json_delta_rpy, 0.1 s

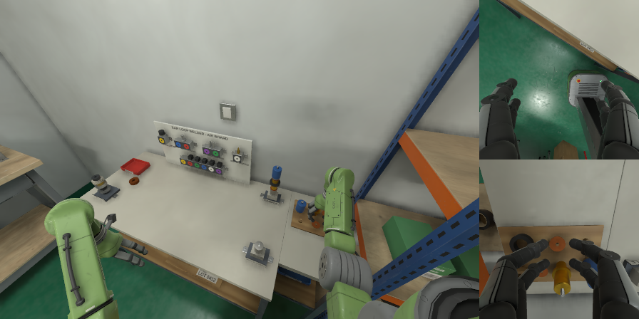R 510 -420 83, 0 1 -100, 46 89 1, 32, tips 18 -24 147, 18 24 147, -18 24 147, -18 -24 147. L 394 353 167, 0 0 -100, 0 -100 0, 126, tips 18 74 147, 18 -74 147, -18 -74 147, -18 74 147. Base. Camera 119 -11 774, 78 -9 -62, -12 -99 0

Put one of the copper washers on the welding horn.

{"right": {"position": {"x": 0.4, "y": -0.6, "z": -0.6}}}
